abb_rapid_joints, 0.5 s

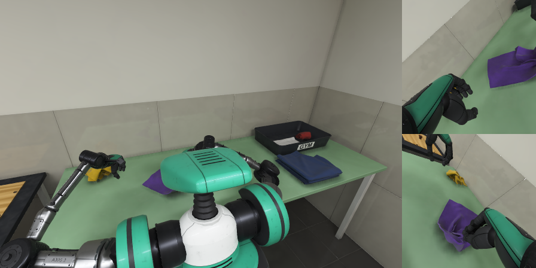R joints 88 44 -51 125 65 -87 41, 494 -58 182, 10 6 -99, 86 50 11, 0, tips 14 41 125, 22 50 125, 5 51 125, -13 47 122, -27 49 110. L joints 88 75 -50 114 85 -67 13, 555 260 195, 16 -7 -98, -89 42 -17, 33, tips 15 -23 124, 21 -71 126, 4 -71 125, -13 -71 121, -27 -73 109. Torso joints 143. Base. Camera -267 153 774, 84 -32 -45, -35 -94 1
T_ROB_R: MoveAbsJ [88.3,44.1,-50.5,125.0,65.2,-87.2,40.5], vmax, fine, tool0;
T_ROB_R: g_MoveTo 0.0;
T_ROB_R: Set_thumb [13.8,41.0,124.7];
T_ROB_R: Set_index [22.2,49.6,125.5];
T_ROB_R: Set_middle [4.6,50.8,125.2];
T_ROB_R: Set_ring [-12.7,46.9,121.9];
T_ROB_R: Set_little [-27.0,48.8,109.6];
T_ROB_L: MoveAbsJ [88.3,74.6,-50.2,114.0,84.6,-67.4,13.4], vmax, fine, tool0;
T_ROB_L: g_MoveTo 32.9;
T_ROB_L: Set_thumb [15.2,-22.8,124.4];
T_ROB_L: Set_index [21.0,-70.6,125.8];
T_ROB_L: Set_middle [3.9,-70.8,125.1];
T_ROB_L: Set_ring [-12.6,-70.8,121.3];
T_ROB_L: Set_little [-27.4,-72.7,109.3];
Set_torso [143.0];
Set_base [0.0,0.0,0.0];

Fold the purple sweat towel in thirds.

T_ROB_R: MoveAbsJ [78.8,55.2,-50.3,134.9,71.3,-79.1,31.0], vmax, fine, tool0;
T_ROB_R: Set_thumb [19.6,77.7,104.5];
T_ROB_R: Set_index [18.1,27.8,115.1];
T_ROB_R: Set_middle [5.0,41.4,120.0];
T_ROB_R: Set_ring [-12.7,47.1,121.9];
T_ROB_L: MoveAbsJ [88.4,74.6,-50.2,114.0,84.6,-67.6,13.4], vmax, fine, tool0;
T_ROB_L: Set_thumb [15.1,-22.5,124.2];
T_ROB_L: Set_index [21.0,-71.2,125.2];
T_ROB_L: Set_middle [3.7,-71.1,125.2];
T_ROB_L: Set_little [-27.4,-72.5,109.3];
Set_base [0.1,0.2,0.0];
